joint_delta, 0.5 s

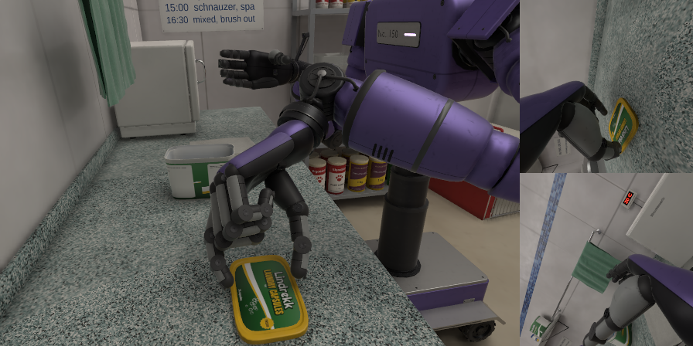R joints 16 13 -26 142 11 -45 104, 625 -8 302, 29 94 16, 95 -30 5, 168, tips 26 -18 216, 37 182 218, 7 183 219, -22 184 213, -49 181 180. L joints 43 63 -35 119 20 -95 17, 734 691 48, 0 68 -73, -100 1 0, 59, tips 26 -23 218, 26 -140 219, 11 -76 130, -17 -70 115, -37 -68 104. Torso joints 396. Camera 802 1118 408, -15 -90 -41, -99 17 -2

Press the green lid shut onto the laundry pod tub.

L488503498503494506509501i500500500m500500501r500500500l500500500
